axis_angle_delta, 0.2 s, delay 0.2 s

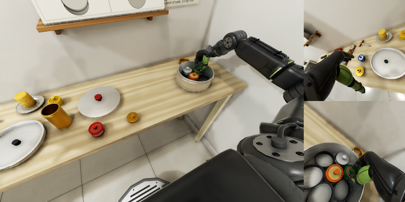R 510 -534 53, 5 0 -100, 100 -2 5, 8, tips 15 30 124, 16 63 125, 7 43 70, -10 41 60, -22 40 56. L 384 424 196, 3 1 -100, -89 -46 -3, 96, tips 15 12 123, 21 -106 124, 4 -106 125, -13 -107 122, -28 -104 102. Base. Camera 90 -35 451, 59 -29 -75, -44 -90 0

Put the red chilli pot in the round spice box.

right position: 0.1 0.0 1.8; gripper: 0.8; thumb: 0.0 0.0 0.0; index: 0.0 0.1 0.0; middle: -0.1 0.0 0.2; ring: 0.0 -0.1 0.5; little: 0.0 0.0 0.2
left position: 0.0 0.0 0.0; rotation: -0.51 0.86 -0.01 0.1
base: 0.0 0.0 0.0
